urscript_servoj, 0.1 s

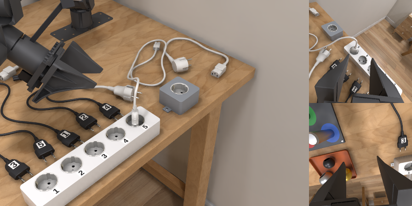R joints 1 27 72 83 90 3, 399 -294 119, -3 0 -100, 3 100 0, 75. L joints 54 38 70 68 144 -87, 452 39 156, 68 44 -59, 61 -79 11, 52. Camera 928 -301 585, -51 55 -66, 73 69 1
servoj([0.0124, 0.4676, 1.2590, 1.4460, 1.5709, 0.0460]) # right
rq_move(0) # right
servoj([0.9414, 0.6643, 1.2171, 1.1884, 2.5100, -1.5233]) # left
rq_move(79) # left

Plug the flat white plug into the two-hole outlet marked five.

halt
